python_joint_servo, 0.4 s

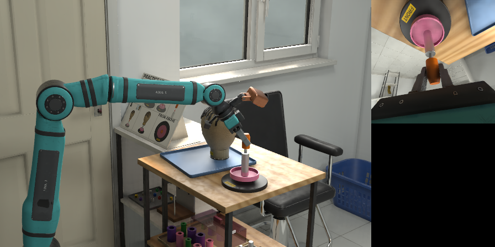R joints 14 4 92 -9 48 16, 798 -216 172, 53 -26 -81, 45 90 0, 29. Camera -309 -1720 817, 47 83 -30, 87 -49 0
arm.servo_j([0.249, 0.068, 1.613, -0.164, 0.841, 0.285])
arm.gripper.move(0.029)

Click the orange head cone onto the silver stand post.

arm.servo_j([0.249, 0.067, 1.642, -0.174, 0.808, 0.294])
arm.gripper.move(0.000)
